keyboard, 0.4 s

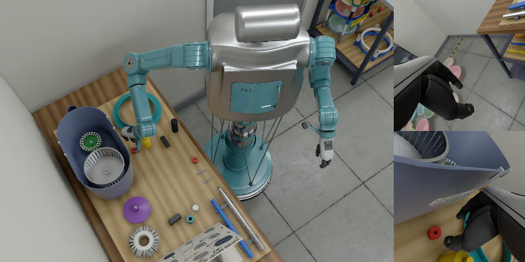R -329 1677 814, 1 100 -1, -86 2 51, 26, tips 15 18 124, 15 75 125, 7 43 74. L 501 1587 677, 0 100 0, -17 0 99, 22, tips 15 -21 124, 15 -72 125, 6 -43 74. Base. Camera 1775, -1 89 46, 100 2 0

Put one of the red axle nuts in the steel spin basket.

R> a3 f17 s5 q2 x1
